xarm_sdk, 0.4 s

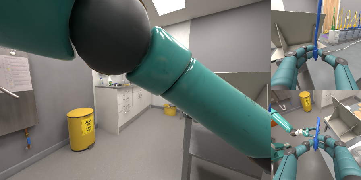R 434 -434 391, 44 54 -71, 77 -64 0, 6, tips 0 -12 144, 12 11 146, -12 12 146. L 558 -312 118, 77 -64 -4, -64 -76 -9, 7, tips 0 12 144, 12 -12 146, -12 -13 146. Base. Camera 198 22 241, 96 24 -14, 24 -97 0
right.set_servo_cartesian([433.6, -434.4, 391.2, -179.7, -44.5, 50.1])
right.set_gripper_position(44)
right.move_thumb(0.0, -12.3, 144.2)
right.move_index(11.5, 10.9, 146.1)
right.move_middle(-11.5, 11.7, 146.2)
left.set_servo_cartesian([557.8, -312.3, 118.0, -112.4, -84.6, -107.4])
left.set_gripper_position(49)
left.move_thumb(0.0, 11.8, 144.2)
left.move_index(11.5, -12.3, 145.9)
left.move_middle(-11.5, -12.9, 145.9)
base.move(0.0, 0.0, 0.0)

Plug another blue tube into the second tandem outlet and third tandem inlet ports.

right.set_servo_cartesian([433.1, -434.2, 391.6, -179.7, -44.5, 50.1])
right.set_gripper_position(0)
right.move_thumb(0.0, 13.0, 130.3)
right.move_index(11.5, -9.5, 136.5)
right.move_middle(-11.5, -10.6, 135.7)
left.set_servo_cartesian([557.5, -312.2, 118.2, -112.1, -84.6, -107.8])
left.set_gripper_position(0)
left.move_thumb(0.0, -14.1, 129.4)
left.move_index(11.5, 8.7, 135.6)
left.move_middle(-11.5, 8.2, 136.4)
base.move(22.4, -59.6, -3.0)
